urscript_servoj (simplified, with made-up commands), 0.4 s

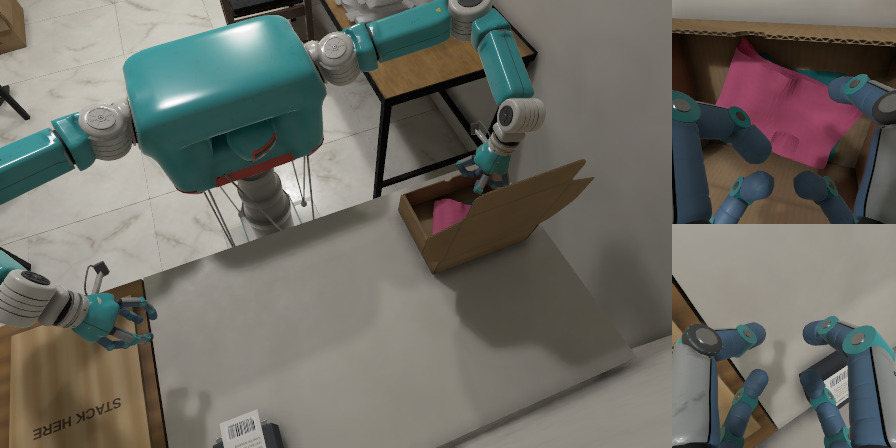R joints 82 89 -69 106 119 -67 8, 470 -318 174, 17 43 -89, 88 34 33, 40, tips 0 -27 123, 27 0 124, 0 27 123, -27 0 123. L joints 79 100 -81 99 116 -75 -34, 416 484 114, 4 -22 -98, -69 70 -18, 54, tips 0 48 122, 20 0 91, 0 -19 91, -19 0 91. Torso joints 355. Base. Camera 811 -25 944, -46 16 -88, 39 92 -3
right: servoj([1.4237, 1.5521, -1.2095, 1.8470, 2.0745, -1.1763, 0.1336])
right: rq_move(173)
right: set_thumb([0.000, -0.027, 0.123])
right: set_index([0.027, 0.000, 0.124])
right: set_middle([0.000, 0.027, 0.123])
right: set_ring([-0.027, 0.000, 0.123])
left: servoj([1.3819, 1.7538, -1.4197, 1.7241, 2.0263, -1.3089, -0.5916])
left: rq_move(147)
left: set_thumb([0.000, 0.048, 0.122])
left: set_index([0.020, 0.000, 0.091])
left: set_middle([0.000, -0.019, 0.091])
left: set_ring([-0.019, 0.000, 0.091])
set_torso([0.355])
set_base([0.000, 0.000, 0.0000])

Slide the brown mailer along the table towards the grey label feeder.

left: servoj([1.3663, 1.8210, -1.3920, 1.7635, 2.2671, -1.3662, -0.6793])
left: rq_move(146)
set_base([0.000, 0.000, -0.0002])
